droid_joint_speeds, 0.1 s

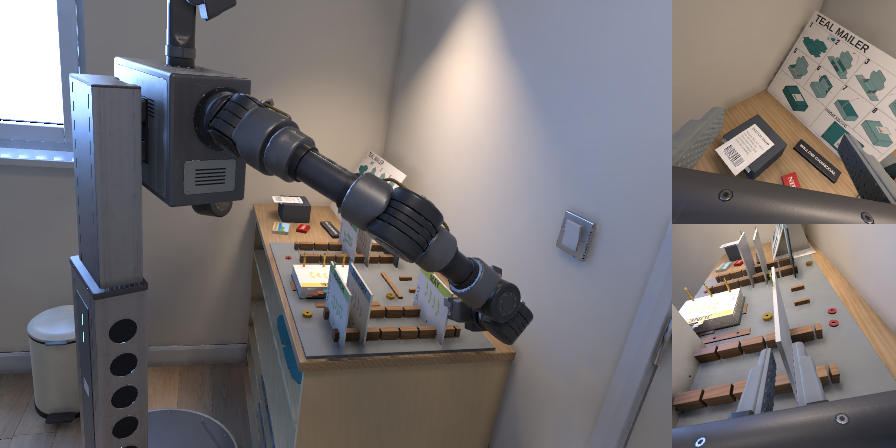R joints 50 71 -87 57 -10 72 -133, 495 -534 133, 39 85 -34, 91 -42 0, 18. L joints 26 -3 19 131 -31 -95 21, 585 342 320, 85 20 -49, 24 -97 2, 110. Torso joints 803. Base. Camera -417 -1123 652, 62 71 -33, 77 -62 12

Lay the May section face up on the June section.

[-0.02, -0.08, 0.04, 0.12, 0.02, -0.20, 0.03, 0.84, 0.00, 0.01, 0.00, -0.02, -0.01, 0.01, 0.02, 0.00, 0.000, 0.000, 0.000, 0.00]
